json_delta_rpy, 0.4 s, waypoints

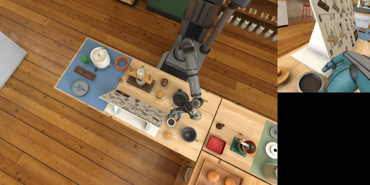R 626 150 62, 58 10 -81, 17 -98 0, 32, tips 13 9 105, 13 71 106, 6 36 63. Base. Camera 874 49 1346, -23 -15 -96, -46 89 -3

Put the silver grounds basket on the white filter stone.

{"arm": {"position": {"x": 17.9, "y": 0.2, "z": -24.0}, "rotation": {"roll": 0.0, "pitch": -0.1, "yaw": 0.1}, "grip": 0.62, "thumb": {"thumb_x": 0.0, "thumb_y": -11.5, "thumb_z": -0.1}, "index": {"index_x": 0.0, "index_y": 10.2, "index_z": -0.1}, "middle": {"middle_x": 0.0, "middle_y": 0.6, "middle_z": -0.9}}, "base": {"forward": 0.0, "left": 0.1, "turn_left": 0.0}}
